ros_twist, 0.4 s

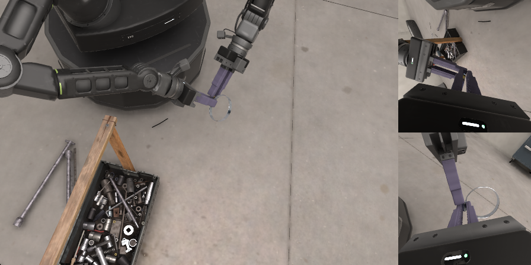R 447 58 260, 35 71 -61, 87 0 50, 13. L 431 82 268, 35 -71 -61, 24 70 -67, 12. Camera 794 -324 1178, -27 29 -92, 54 84 11

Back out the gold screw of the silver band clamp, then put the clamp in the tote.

right_twist: {linear: {x: 0.000, y: 0.000, z: 0.000}, angular: {x: 0.00, y: 0.00, z: 0.00}}
right_gripper: {position: 0.000}
left_twist: {linear: {x: 0.006, y: 0.008, z: -0.008}, angular: {x: 0.54, y: -1.07, z: -0.94}}
left_gripper: {position: 0.000}
